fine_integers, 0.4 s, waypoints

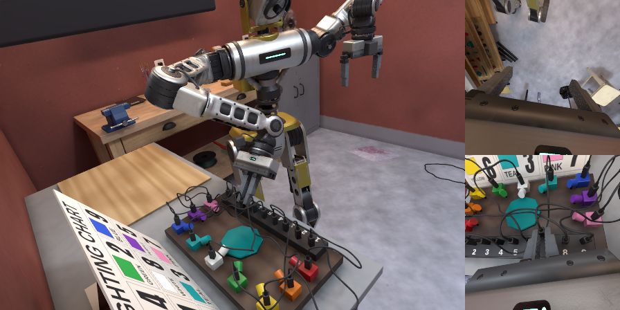R 409 -282 77, 35 -61 -71, -87 -50 0, 11. L 262 219 260, 0 0 -100, 0 100 0, 110. Base. Camera 974 -459 524, -85 25 -47, 35 92 -15
40901,-28172,7685,22421,-13017,9277,1079,26165,21881,26000,0,-31410,-7,11000,0,0,0

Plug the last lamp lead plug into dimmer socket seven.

39917,-27246,7999,22428,-13008,9271,0,26170,21881,26015,0,-31415,0,11000,0,1,1
